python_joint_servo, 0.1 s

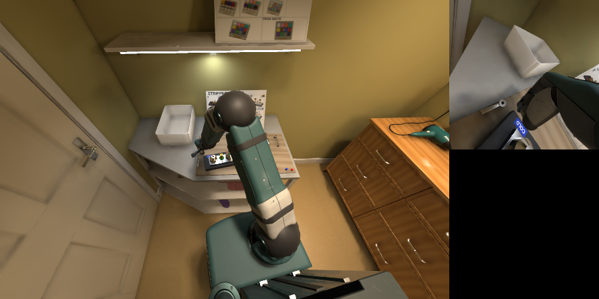R joints -18 39 113 -9 0, 584 181 93, 0 0 -100, 95 30 0, 0, tips 23 45 83, 17 50 125, 6 43 77. Torso joints 655. Base. Head -12 52. Camera 14 157 821, 61 -13 -78, -21 -98 0
arm.servo_j([-0.306, 0.684, 1.973, -0.158, -0.004])
arm.gripper.move(0.000)
arm.move_thumb(0.023, 0.045, 0.083)
arm.move_index(0.017, 0.050, 0.125)
arm.move_middle(0.006, 0.043, 0.077)
torso.move(0.655)
base.move(0.000, 0.000, 0.000)
head.move(-0.211, 0.900)

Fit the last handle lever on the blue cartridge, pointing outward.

arm.servo_j([-0.312, 0.707, 1.960, -0.166, -0.006])
arm.move_thumb(0.022, 0.045, 0.081)
arm.move_index(0.017, 0.048, 0.125)
arm.move_middle(0.006, 0.044, 0.074)
